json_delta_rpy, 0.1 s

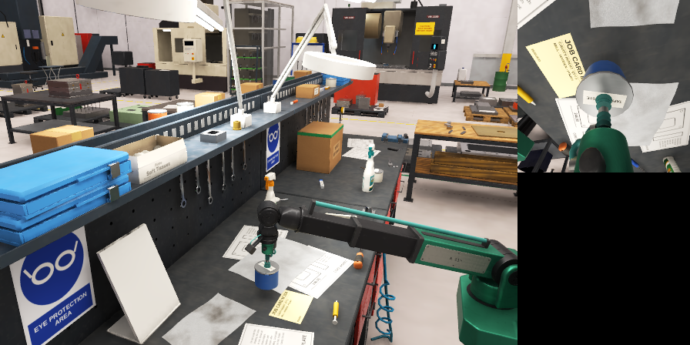R 768 356 111, 0 0 -100, 100 -1 0, 0. Camera 338 1439 837, 37 -87 -32, -92 -39 1

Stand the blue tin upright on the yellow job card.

{"arm": {"position": {"x": -22.0, "y": 5.2, "z": -1.6}}}
